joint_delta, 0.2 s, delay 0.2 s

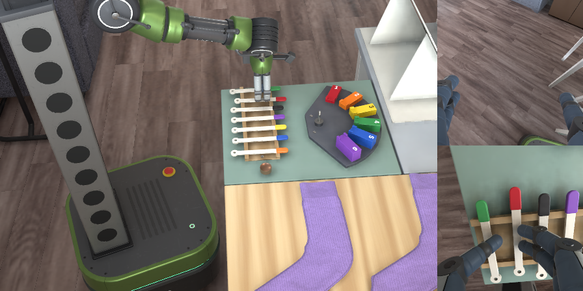R joints 9 -10 80 43 -69 85, 385 -201 812, -1 0 -100, -34 -94 0, 19, tips 0 -19 145, 12 18 147, -12 17 147. L joints 75 -20 108 54 -110 17, 311 421 990, 69 13 -71, 18 -98 0, 126, tips 0 75 145, 12 -74 147, -12 -74 147. Torso joints 819. Base. Camera -58 -1256 1780, 20 67 -71, 93 -35 -7

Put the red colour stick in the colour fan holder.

R493471543476497521501t500500500i500500500m500500500 B500500500
